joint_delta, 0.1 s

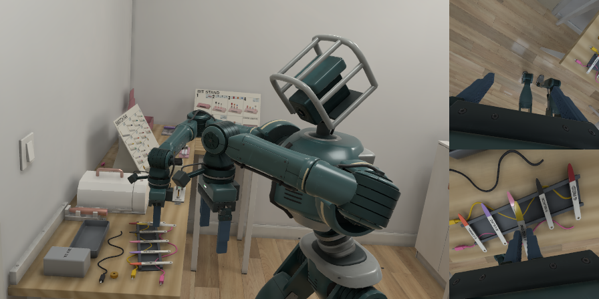R joints 96 54 -104 110 -91 79 -108, 432 -235 81, 1 1 -100, -28 -96 -1, 11. L joints 125 53 -104 107 -66 97 -127, 410 239 278, 0 0 -100, 0 -100 0, 110. Torso joints 331. Base. Camera 700 1053 712, -33 -90 -28, -94 32 9

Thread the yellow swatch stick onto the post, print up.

R507595497557487516573489 B500500500
